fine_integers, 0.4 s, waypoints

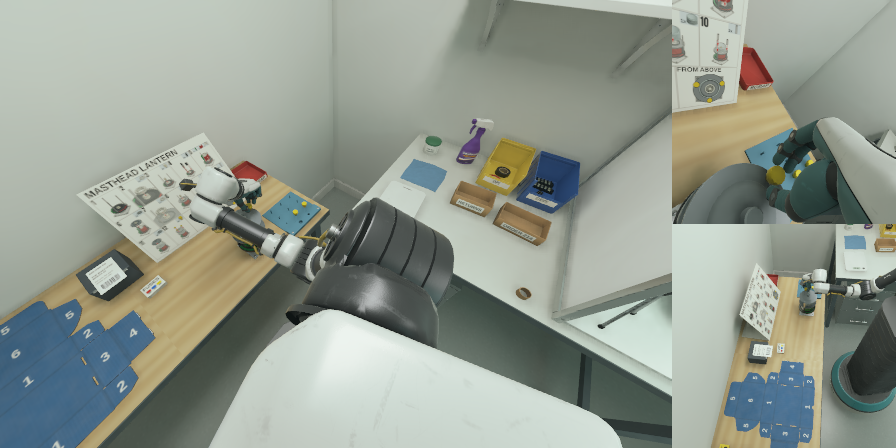R 476 -429 974, 0 0 -100, 29 -96 -1, 22, tips 16 28 124, 24 66 125, 6 65 125, -10 43 56, -22 42 51. Base. Head -69 54. Camera 18 -72 1553, 22 -55 -81, -93 -37 0
47627,-42937,97389,-31013,-4664,46,2235,1576,2788,12447,2445,6577,12543,582,6468,12509,-1047,4322,5577,-2207,4206,5071,0,0,0,-11960,9404

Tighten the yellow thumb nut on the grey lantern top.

47730,-43043,97404,-26428,-16921,-26,2274,1476,2788,12447,2341,6606,12542,580,6480,12510,-1033,4083,6432,-2098,3979,5756,-3,-6,2,-11948,9396
